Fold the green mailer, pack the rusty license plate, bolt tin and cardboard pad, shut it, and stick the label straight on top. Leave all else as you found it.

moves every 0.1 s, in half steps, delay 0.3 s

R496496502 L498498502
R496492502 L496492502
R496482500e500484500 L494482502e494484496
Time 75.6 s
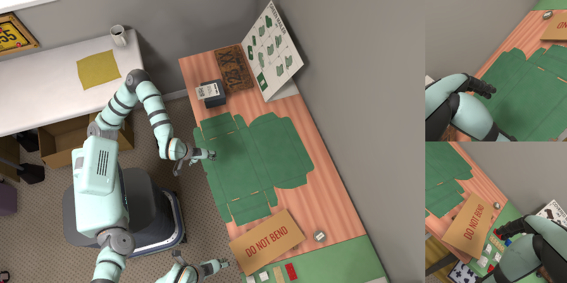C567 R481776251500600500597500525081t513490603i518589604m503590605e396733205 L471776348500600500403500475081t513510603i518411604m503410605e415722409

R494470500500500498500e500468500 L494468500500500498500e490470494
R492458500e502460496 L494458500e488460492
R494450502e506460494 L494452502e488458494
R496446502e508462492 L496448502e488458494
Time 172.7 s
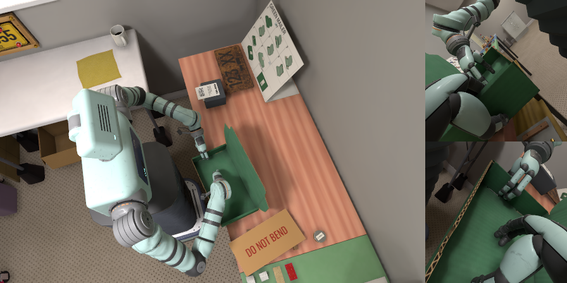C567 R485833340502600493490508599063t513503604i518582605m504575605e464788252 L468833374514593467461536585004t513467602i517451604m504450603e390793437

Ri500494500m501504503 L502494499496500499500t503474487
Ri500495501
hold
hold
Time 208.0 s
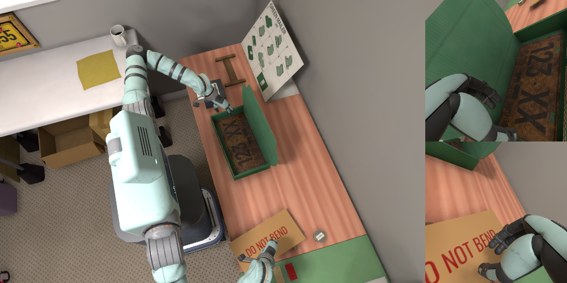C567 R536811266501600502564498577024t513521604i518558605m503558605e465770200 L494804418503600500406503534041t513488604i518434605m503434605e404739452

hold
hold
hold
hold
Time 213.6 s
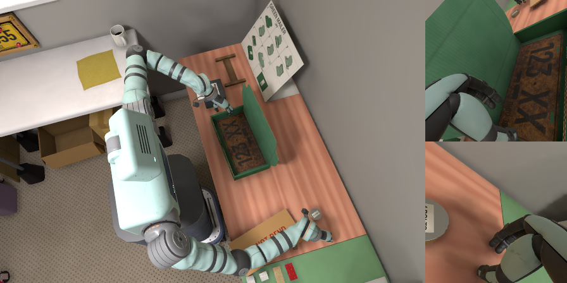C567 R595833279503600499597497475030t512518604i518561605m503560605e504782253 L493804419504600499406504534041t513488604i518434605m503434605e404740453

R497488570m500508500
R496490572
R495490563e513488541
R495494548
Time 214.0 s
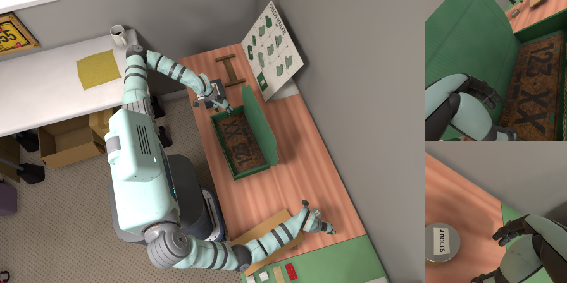C567 R594827291503600499597496475064t512501604i518578605m503577605e505782260 L493804419504600499406504534041t513488604i518434605m503434605e404740453

R498500529
R498506514
R497508503
R498508499
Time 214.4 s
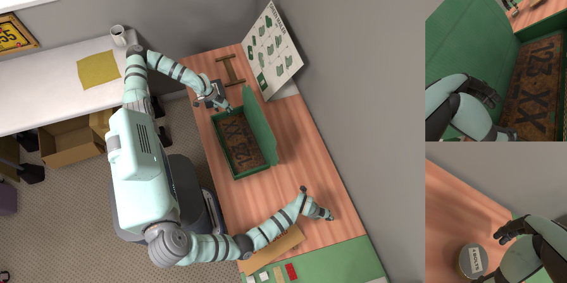C567 R594826302503600499597496475066t512500604i518578605m503578605e507780266 L493804419504600499406504534041t513488604i518434605m503434605e404740453

R499506498
R499500498
hold
hold
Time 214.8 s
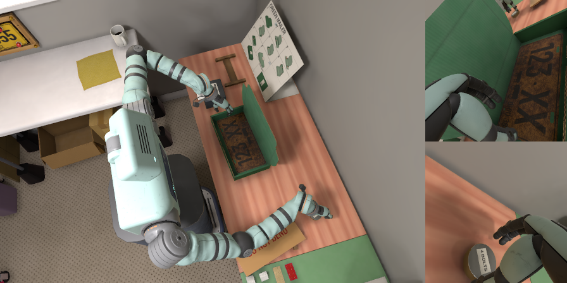C567 R594828303503600499597496475066t512500604i518578605m503578605e507780268 L493804419504600499406504534041t513488604i518434605m503434605e404740453

R499506498
R497516497
R497518497
R499518496t500503500i500497500m500497500
R499510498t500509500i500492500m500491500
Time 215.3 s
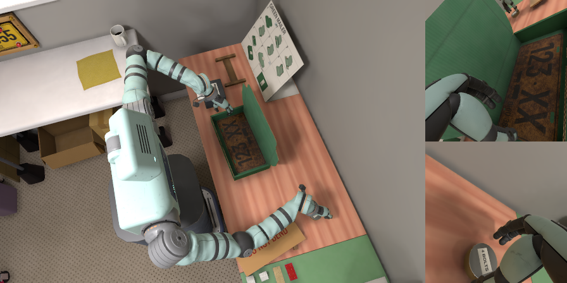C567 R594830303503600499597496475066t512500604i518578605m503578605e507780268 L493804419504600499406504534041t513488604i518434605m503434605e404740453

R499502498t500513500i500488500m500488500
R499500498t500512500i500488500m500488500
Rt500511500i500489500m500490500
Rt501510499i500494499m500498499
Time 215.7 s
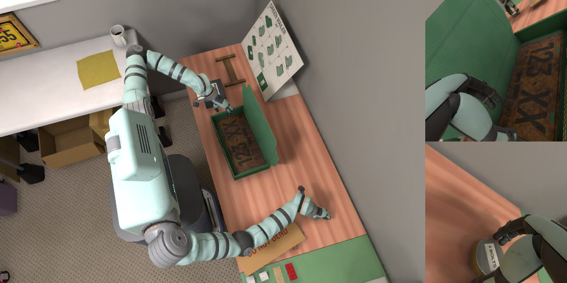C567 R594833303503600499597496475060t512503604i518575605m503575605e507780269 L493804419504600499406504534041t513488604i518434605m503434605e404740453

Rt502523496i499488498m500496498
Rt503534491i499482496m501492497
Rt502532492i499481496
Rt502533491i499477495m501487498
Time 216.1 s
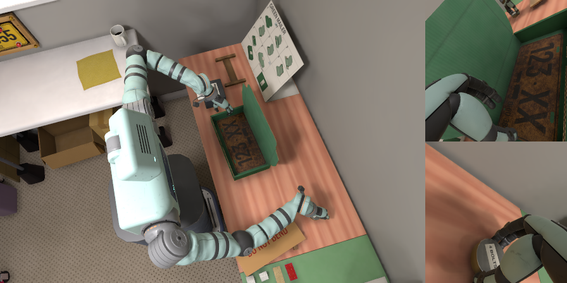C567 R594834303503600499597496475045t513509605i518567605m503567605e507780269 L493804419504600499406504534041t513488604i518434605m503434605e404740453

hold
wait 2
R499470498
R499440498
R497430497
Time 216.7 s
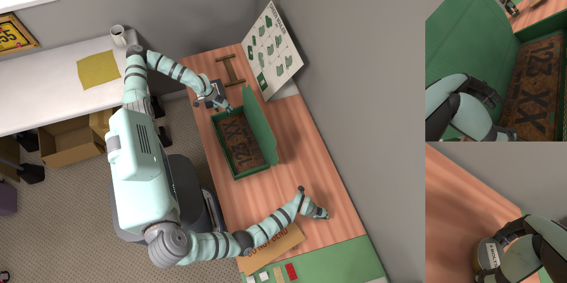C567 R594834303503600499597496475043t512511605i518567605m503567605e507780269 L493804419504600499406504534041t513488604i518434605m503434605e404740453

R496434493500498500500
R497448480500488500500
R495462467500478500500e499500452
R489478459500468500500
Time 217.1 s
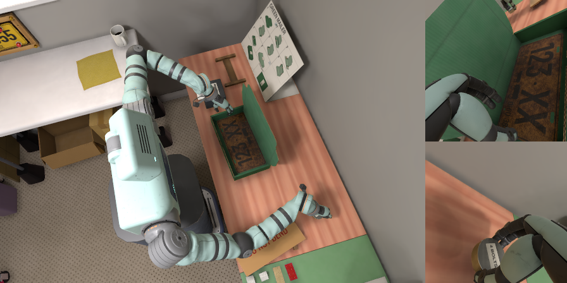C567 R594824303503600499597496475044t512511605i518567605m503567605e507780267 L493804419504600499406504534041t513488604i518434605m503434605e404740453

R483490458500460500500
R471494471500458500500
R455492489502462501500
R435492509501464502500
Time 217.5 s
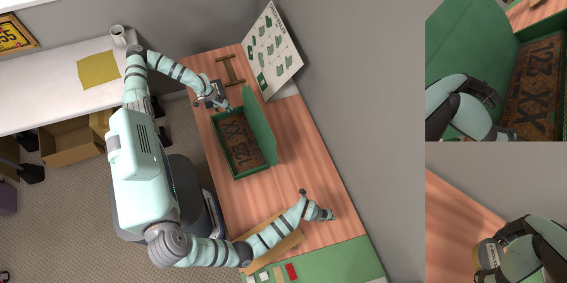C567 R593816297504600499599496491044t512511605i518567605m503567605e506781258 L493804419504600499406504534041t513488604i518434605m503434605e404740453

R420490527499466502500
R413490542500466500500
R414490548502466501500
R420492554501466502500
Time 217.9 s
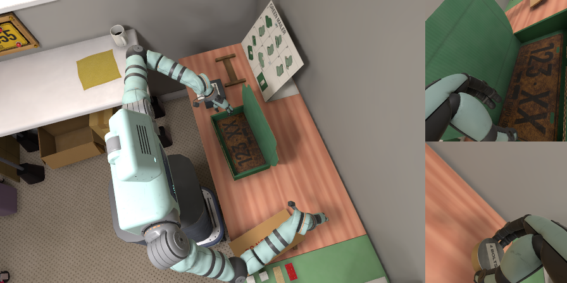C567 R581814296504600500597496524044t512511605i518567605m503567605e498785244 L493804419504600499406504534041t513488604i518434605m503434605e404740453

R430492557499466502500
R441494560499464502500
R448496564501462502500
R453496572502462501500
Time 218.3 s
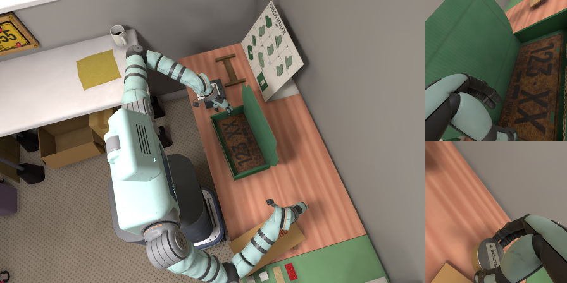C567 R565813305504600501589496545043t512511605i518567605m503567605e493788242 L493804419504600499406504534041t513488604i518434605m503434605e404740453

R456494573502464501500
R473494544502478501500
R490496512
hold
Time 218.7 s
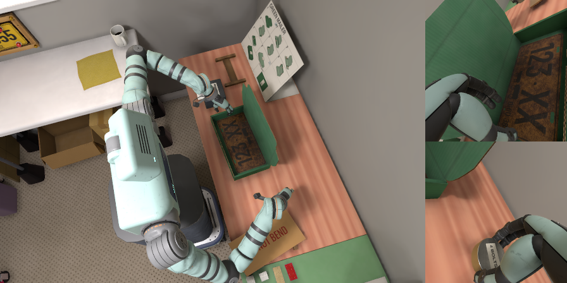C567 R552812322503600502571496571043t512511605i518567605m503567605e495788247 L493804419504600499406504534041t513488604i518434605m503434605e404740453

hold
R499498498500500500500
hold
B499502500
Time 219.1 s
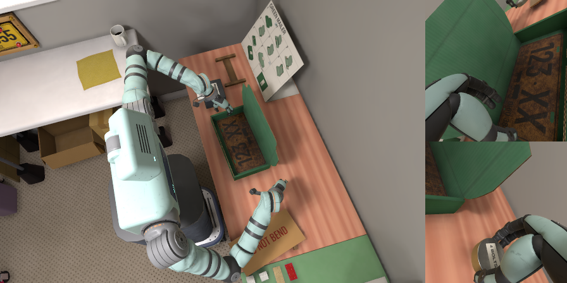C567 R550812326503600503566496575043t512511605i518567605m503567605e495788247 L493804419504600499406504534041t513488604i518434605m503434605e404740453

B495509500
R498496499 B489520500
B484530500
B480538500
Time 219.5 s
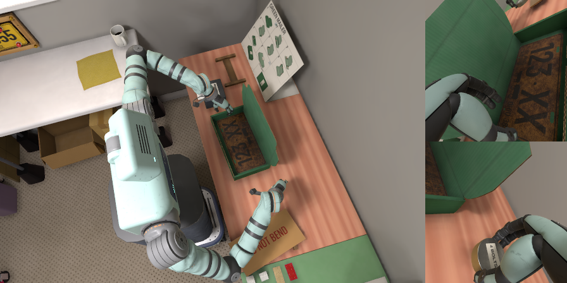C567 R549812326502600503566496575043t512511605i518567605m503567605e494788249 L493804419503600499406503534041t513488604i518434605m503434605e403740454

B476546501
B472552501
B470555500
B470556500
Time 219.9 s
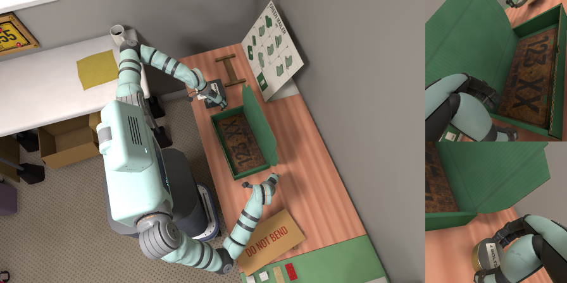C567 R538812338503600503566496575043t512511605i518567605m503567605e481788262 L481804431503600499406503534041t513488604i518434605m503434605e390739467

B470555501
B471553501
B474549501
B477543500
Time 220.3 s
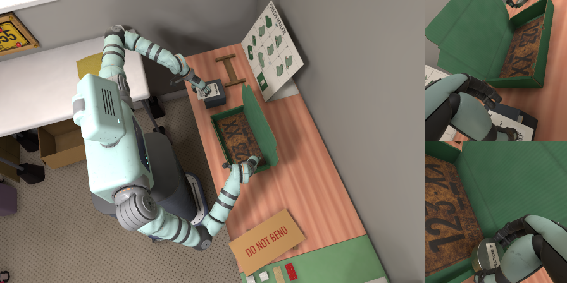C567 R518812358503600502566496575043t512511605i518567605m503567605e462788282 L461804452504600499406504534041t513488604i518434605m503434605e370740487

B481536500
B485527500
B491517500
hold
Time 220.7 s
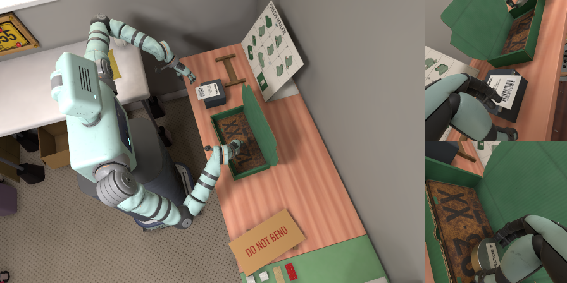C567 R503812374503600502566496575043t512511605i518567605m503567605e450788295 L446804467504600499406504533041t513488604i518434605m503434605e358740500

hold
hold
hold
hold
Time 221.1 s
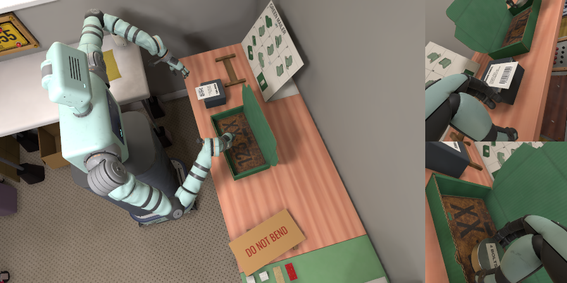C567 R497812381503600502566496575043t512511605i518567605m503567605e443788301 L439804474504600499406504533041t513488604i518434605m503434605e352740506

hold
hold
hold
hold
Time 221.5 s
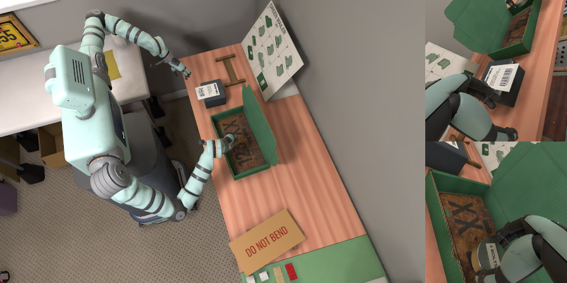C567 R498812380502600503566496575043t512511605i518567605m503567605e443788301 L441804473503600499406503533041t513488604i518434605m503434605e351740506

hold
R526506518
R552516538t504534490m500488496
R555524541
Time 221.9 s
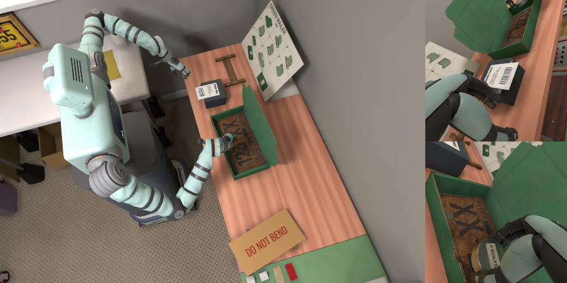C567 R498812380503600503566496575043t512511605i518567605m503567605e443788302 L440804473504600499406504533041t513488604i518434605m503434605e351740506

R550530535
R538540526
R525552514
R513552506
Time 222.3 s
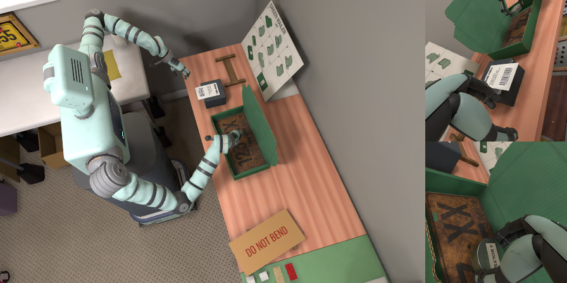C567 R506816387502600502566497575043t513511605i518567605m503567605e448786309 L440804473504600499406504533041t513488604i518434605m503434605e351740506

R508542502t501533490m501488497
R502532501
R500524500t500526494i500483497m501491498
Rt500509499i500494499m500497499
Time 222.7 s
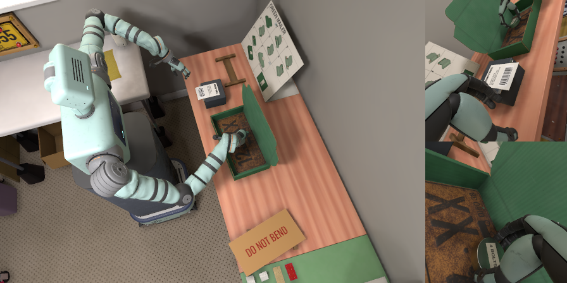C567 R513827391502600502566497575043t514511605i517567605m502567605e450785316 L440804473504600499406504533041t513488604i518434605m503434605e351740506

R499498498t501500500i500501500m500501500
Rt501499500i499501500m500501500
Rt501499500i500502500m500502500
R499496498t500498500i500502500m500502500
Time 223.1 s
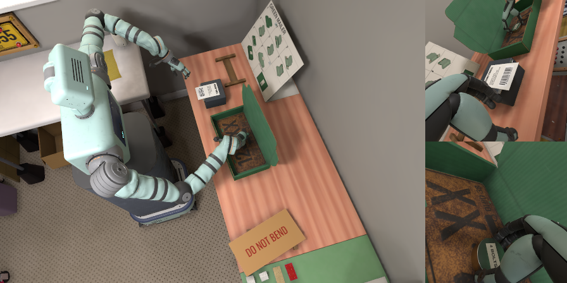C567 R513832392503600502566496575045t513510605i518568605m502567605e449786318 L440804473504600499406504533041t513488604i518434605m503434605e351740506

Rt500494500i500505500m500506500
Rt499494500i500506500
R499492498t499497500i500503500m501503500
R495478496t499500500i501500500
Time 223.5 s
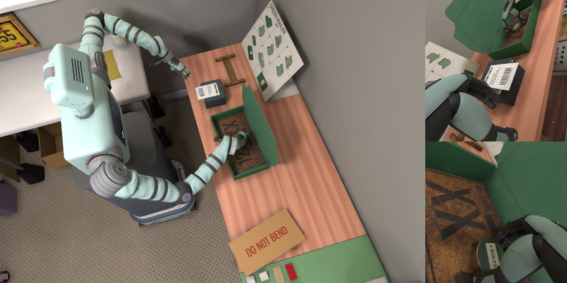C567 R513832392503600502566496575049t514508605i518570605m502569605e449786318 L440804473504600499406504533041t513488604i518434605m503434605e351740506

R493462496502500501500i500499500
R488442492504500499500t500501500i500499500
R482426491506500495500t500501500
R480420490506500493500
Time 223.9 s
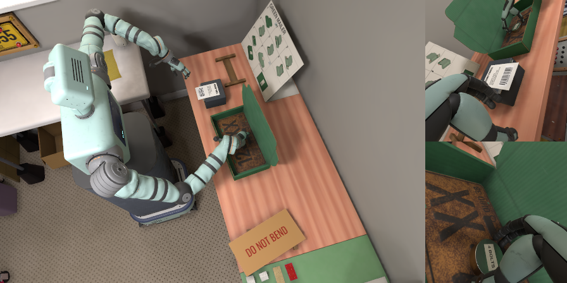C567 R513830391503600502566496575058t513503605i518575605m503574605e449786317 L440804473504600499406504533041t513488604i518434605m503434605e351740506

R480422490506500495500
R487450494
R497482497502500499500
hold
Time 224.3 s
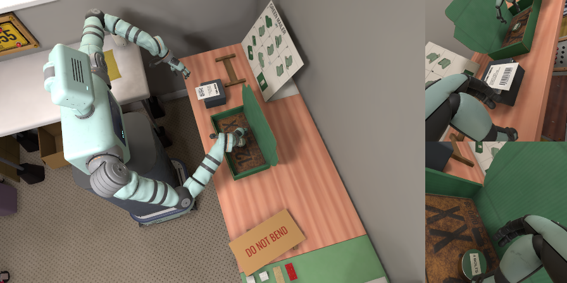C567 R510816390506600506566491575057t513504605i518574605m503574605e449786312 L440804473504600499406504533041t513488604i518434605m503434605e351740506

hold
R492486498499516496500t500502500i500497500m500497500
R488474492497532489500t500508500i500491500m500492500
R495476461498536485500t500512500i500488500m500488500
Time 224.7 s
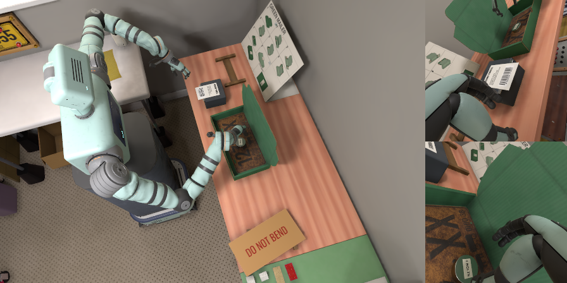C567 R509810390507599508565489575057t513504605i518574605m503574605e449785310 L440804473504600499406504533041t513488604i518434605m503434605e351740506

R505486426500534485500t500511500i500488500m500488500
R513494404499532487500t500510500i500495500m500495500
R517498397498532487500t500503500i500495500m500495500
R516498401498532487500t499503500
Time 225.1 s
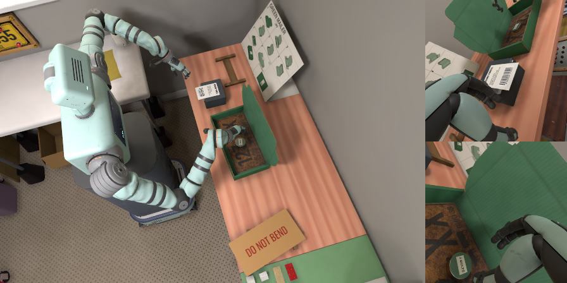C567 R508806384517598505579484559039t513513605i518564605m503565605e443790307 L440804473504600499406504533041t513488604i518434605m503434605e351740506

R515498406498534487500t500502499m500499500
R513498410498534487500t500511497i500493498m500497499
R513500412498532487500t500502500i500498500m500499500
R514500415498532487500t500507499i500495499m500497500
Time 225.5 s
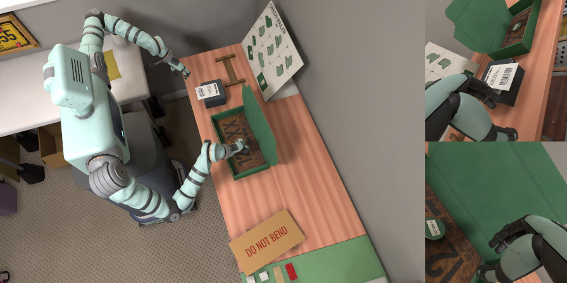C567 R512805365525597500588477541028t513518605i518559605m503559605e437792300 L440804473504600499406504533041t513488604i518434605m503434605e351740506

R513500418498532487500t500496501i500503501m500500501
R514504423498532487500t500497501
R513508425498534487500m500501500e479506492
R512512429498538485500e480510503
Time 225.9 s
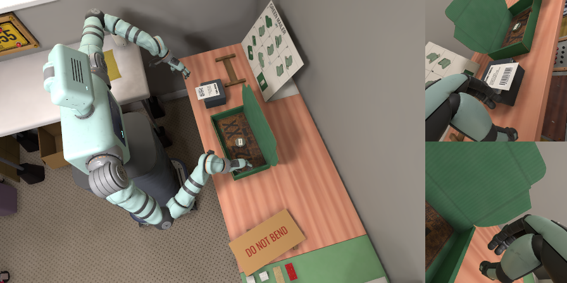C567 R515806346534594491593468518019t513524604i518555605m503557605e430794294 L440804473504600499406504533041t513488604i518434605m503434605e351740506

R512516431497544482500e480514517
R513520433497548480500e486516527
R515524434497550480500e492514535
R514528435497550480500e499512541
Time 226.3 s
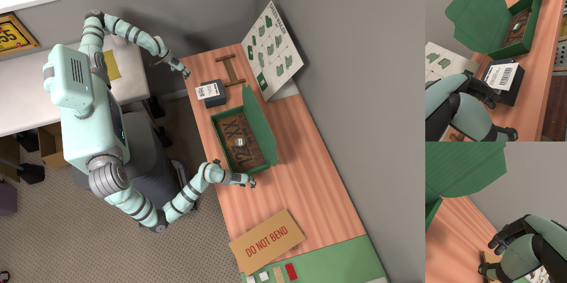C567 R519808327540589478590457490023t513521605i518557605m503557605e423797293 L440804473504600499406504533041t513488604i518434605m503434605e351740506

R513530439497550480500e508508544
R512532443495550480500e518504547
R514532444495550480500e527498550
R514532444497550480500e537492552
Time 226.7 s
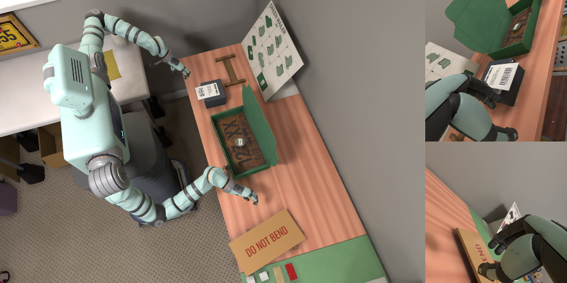C567 R522813313541583464576446463024t513521605i518557605m503557605e423799299 L440804473504600499406504533041t513488604i518434605m503434605e351740506

R512528449499546481500e544486548
R506516471499530489500
hold
hold
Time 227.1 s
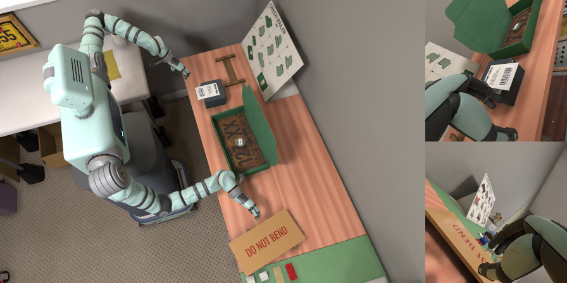C567 R525821298535576445544435439024t513521605i518557605m503557605e430798311 L440804473504600499406504533041t513488604i518434605m503434605e351740506

hold
hold
hold
R500500500
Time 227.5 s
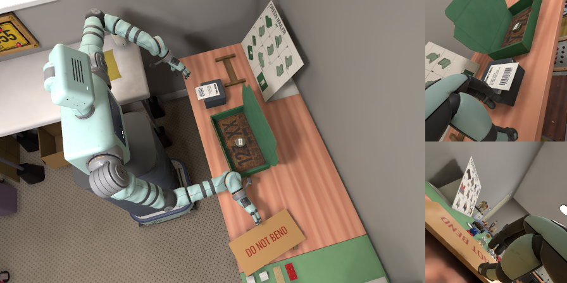C567 R526822296533574442537433435024t513521605i518557605m503557605e432797313 L440804473504600499406504533041t513488604i518434605m503434605e351740506

hold
hold
R499498498501500498500
hold
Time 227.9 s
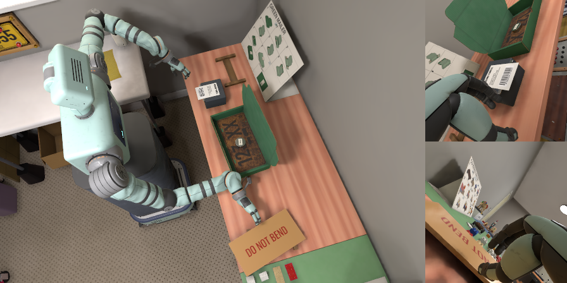C567 R526822296533574442537433435024t513521605i518557605m503557605e432797313 L440804473504600499406504533041t513488604i518434605m503434605e351740506

hold
R504516487496500499500
R511534476494500498500
R511538476497500497500
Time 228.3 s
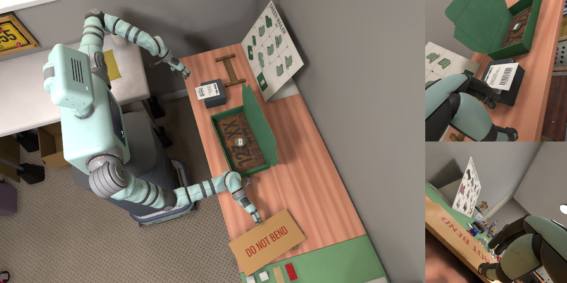C567 R526823296533574442536433435024t513521605i518557605m503557605e432797313 L440804473504600499406504533041t513488604i518434605m503434605e351740506

R508532479
R509518477
R509506476
R511502476
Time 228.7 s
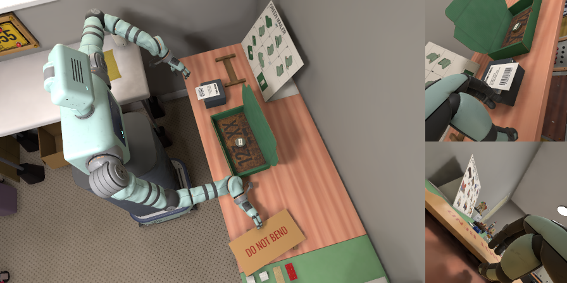C567 R528830292534572439535430437024t513521605i518557605m503557605e435796313 L440804473504600499406504533041t513488604i518434605m503434605e351740506

R512500474t500503500i500497500m500498500
R507500483t500505500i500495500m500495500
Ri500495500
R498500501t499500500i500498500m501500500
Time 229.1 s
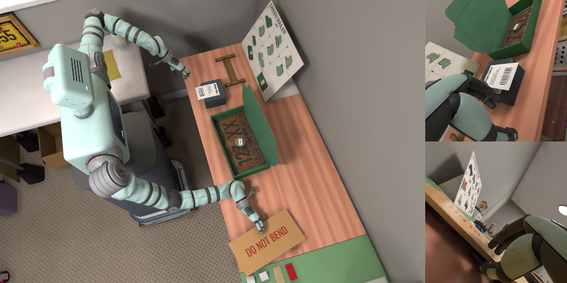C567 R531832287534572439535430437021t513523604i518557605m503557605e439793311 L440804473504600499406504533041t513488604i518434605m503434605e351740506

R495502503t500506498i500496498m500498499
hold
R498502501t501507498i500494498m500495498
R497504503i500494499
